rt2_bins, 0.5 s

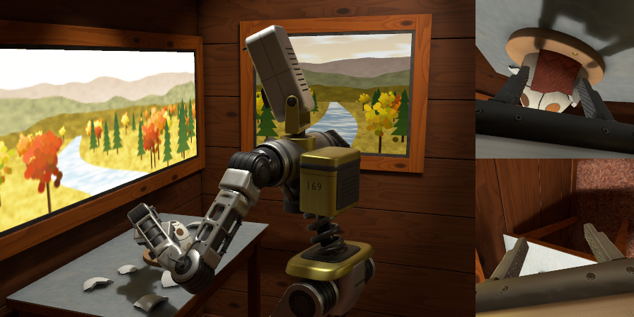R 521 -379 126, 57 1 -82, -73 -46 -51, 83. L 393 206 60, 27 -68 -68, 87 48 -13, 72. Base. Camera -762 1296 631, 61 -77 -18, -79 -62 -1

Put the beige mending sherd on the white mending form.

0 128 128 128 128 128 128 62 133 143 160 124 125 130 2 128 128 128
